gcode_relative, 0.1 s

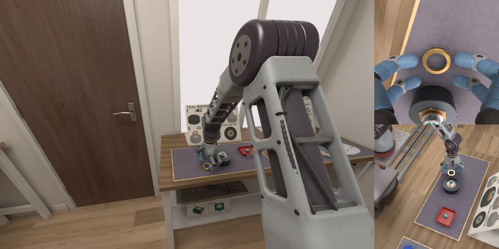R 839 -23 836, 0 0 -100, 89 46 0, 47, tips 18 -32 130, 18 32 131, -18 32 130, -18 -32 130. Camera 328 175 1332, 89 -14 -43, -16 -99 0

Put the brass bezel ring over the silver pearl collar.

G91 G1 X-0.1 Y0.1 Z-5.2 A0.0 B0.0 C0.0 S47.8
